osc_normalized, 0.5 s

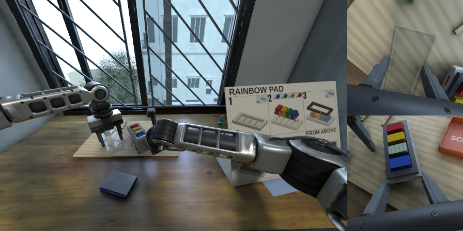R 456 227 36, 44 56 -70, 79 -62 0, 59. L 445 377 29, 0 0 -100, 79 -62 0, 59. Base. Camera 127 24 378, 84 23 -50, 26 -96 0

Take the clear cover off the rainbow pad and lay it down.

[0.000, 0.000, 0.000, 0.000, 0.000, 0.000, 0.10, 0.000, 0.001, 0.031, 0.000, 0.000, 0.000, -0.39, 0.000, 0.000, 0.000]
